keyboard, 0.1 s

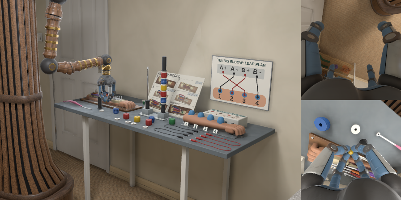R -303 630 2629, 1 100 0, -52 0 86, 11, tips 0 -16 178, 15 -1 179, 0 15 179, -15 0 178. L -1136 507 3069, 10 99 6, 47 1 -88, 195, tips 0 110 179, 110 0 179, 0 -110 179, -110 0 179. Base. Camera 706, 0 23 97, 100 -1 0

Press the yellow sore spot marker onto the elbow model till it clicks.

R> r16 w6 e2 x11
